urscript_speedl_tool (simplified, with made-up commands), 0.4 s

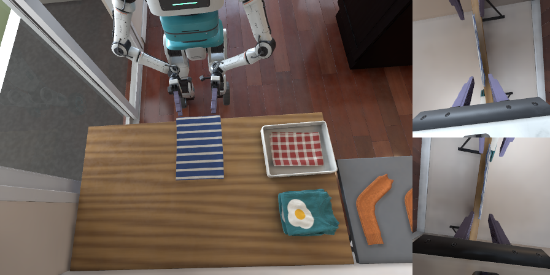R -222 1098 496, 17 -1 -99, 0 -100 1, 43. L -37 1097 505, -9 -1 -100, 0 100 -1, 43. Base. Camera 1899, -7 95 30, 100 7 0

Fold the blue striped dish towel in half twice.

right: speedl(in_tool([0.000, -0.009, -0.001, -0.09, -0.03, 0.01]), a=5)
right: rq_move(164)
left: speedl(in_tool([0.000, 0.008, 0.005, 0.09, -0.02, -0.01]), a=5)
left: rq_move(164)
set_base([0.000, 0.000, 0.000])
